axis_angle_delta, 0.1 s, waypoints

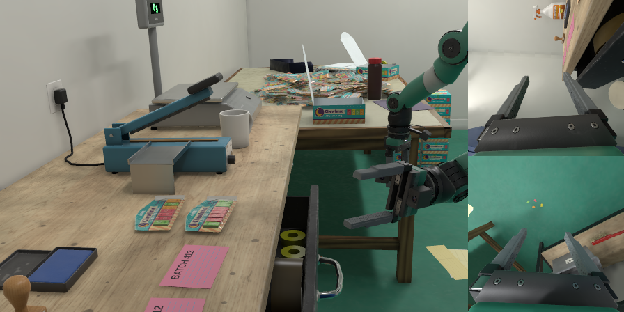R 391 -239 735, 0 0 -100, 0 100 0, 80. L 69 469 972, 18 98 12, 14 10 -99, 73. Base. Camera -351 1113 1279, 71 -65 -29, -69 -73 -6

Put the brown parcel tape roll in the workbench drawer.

right position: 0.0 0.0 0.0
left position: -0.6 -0.5 2.0; rotation: 0.93 -0.37 -0.05 0.6; gripper: 7.9
base: 0.0 0.0 0.0
